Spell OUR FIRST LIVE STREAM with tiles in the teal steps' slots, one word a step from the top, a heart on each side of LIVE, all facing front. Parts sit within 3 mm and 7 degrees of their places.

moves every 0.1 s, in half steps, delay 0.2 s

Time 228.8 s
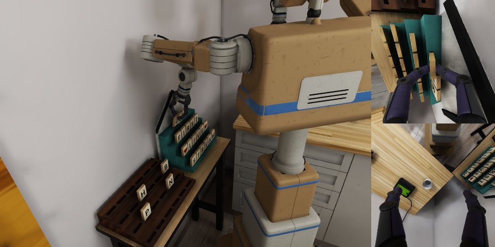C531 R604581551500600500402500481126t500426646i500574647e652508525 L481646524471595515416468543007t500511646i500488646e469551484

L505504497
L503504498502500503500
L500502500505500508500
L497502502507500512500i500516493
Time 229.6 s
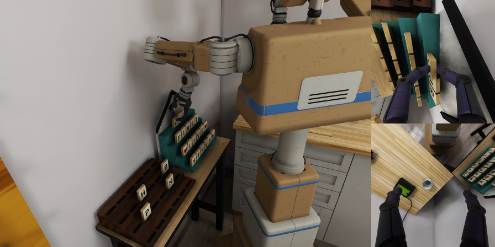C531 R604581551500600500402500481126t500426646i500574647e652508524 L480649525463591518419459541007t500512646i500489645e471554486

Li500513495
hold
hold
L500498500t500489495i500512496
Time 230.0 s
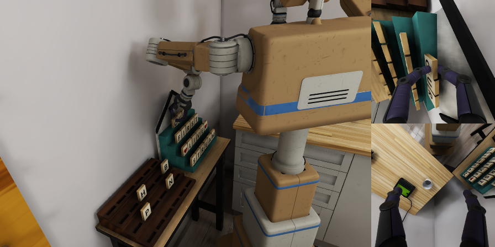C531 R604581551500600500402500481126t500426646i500574647e651508524 L479650526459589521421454540008t500513647i500489645e473555488

Lt500495498i500505498
Lt500501500i500499500
Lt500503500i500497500
Lt500504500i500495501
Lt500505499i500494501
Li500494501
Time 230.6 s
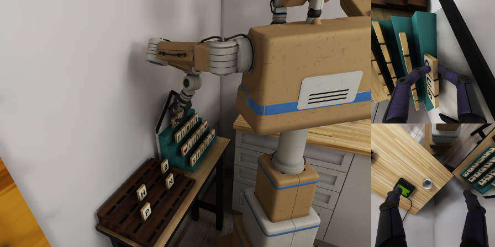C531 R604581551500600500402500481126t500426646i500574647e651508524 L479650526459589521421454540012t500516647i500487645e473555488

Lt500501499i500497501
hold
L503496498501500502500
L503496498503500505500
